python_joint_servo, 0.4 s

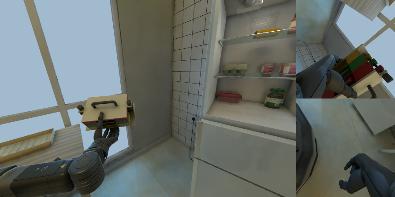R joints 24 36 -108 49 -31 -16 134, 142 -346 269, -42 0 -91, 91 0 -42, 20, tips 15 23 124, 15 71 125, 6 43 74, -10 40 66, -22 39 59. L joints 85 71 -73 141 1 -93 -96, 499 358 1090, 75 32 58, -53 -24 81, 96, tips 17 3 126, 20 -113 120, 4 -107 124, -13 -108 121, -29 -106 101. Torso joints 186. Base. Head 19 9. Camera 166 32 1314, 90 32 -30, 32 -95 -5
right.servo_j([0.412, 0.632, -1.880, 0.860, -0.538, -0.281, 2.341])
right.gripper.move(0.020)
right.move_thumb(0.015, 0.023, 0.124)
right.move_index(0.015, 0.071, 0.125)
right.move_middle(0.006, 0.043, 0.074)
right.move_ring(-0.010, 0.040, 0.066)
right.move_little(-0.022, 0.039, 0.059)
left.servo_j([1.479, 1.244, -1.275, 2.456, 0.013, -1.617, -1.676])
left.gripper.move(0.096)
left.move_thumb(0.017, 0.003, 0.126)
left.move_index(0.020, -0.113, 0.120)
left.move_middle(0.004, -0.107, 0.124)
left.move_ring(-0.013, -0.108, 0.121)
left.move_little(-0.029, -0.106, 0.101)
torso.move(0.186)
base.move(0.000, 0.000, 0.000)
head.move(0.331, 0.151)

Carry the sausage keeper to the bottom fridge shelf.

right.servo_j([0.409, 0.630, -1.876, 0.855, -0.544, -0.278, 2.344])
right.move_thumb(0.015, 0.022, 0.124)
right.move_little(-0.021, 0.039, 0.059)
left.servo_j([1.477, 1.243, -1.276, 2.452, -0.012, -1.612, -1.672])
left.gripper.move(0.084)
left.move_thumb(0.015, -0.026, 0.128)
left.move_index(0.020, -0.088, 0.127)
left.move_middle(0.004, -0.085, 0.124)
left.move_ring(-0.012, -0.101, 0.123)
left.move_little(-0.028, -0.104, 0.102)
base.move(0.010, -0.005, -0.050)
